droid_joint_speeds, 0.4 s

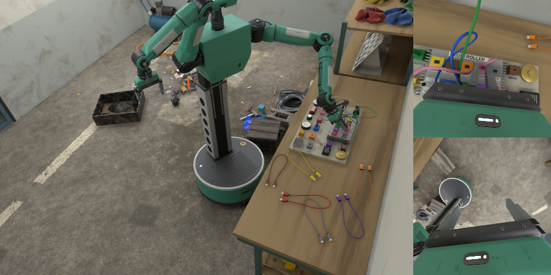R joints 153 -10 102 123 32 64 89, 261 -538 509, 0 0 -100, 0 -100 0, 110. L joints 75 48 -108 87 35 -57 98, 707 395 89, 55 31 -78, 50 -87 0, 15. Torso joints 773. Base. Camera 1621 -906 1471, -66 31 -68, 52 85 -12

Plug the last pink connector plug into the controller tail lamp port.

[-0.01, 0.00, 0.01, 0.00, 0.00, 0.00, 0.01, 0.00, -0.06, -0.03, 0.01, -0.07, -0.03, 0.04, 0.02, 0.93, 0.000, 0.000, 0.000, 0.000]
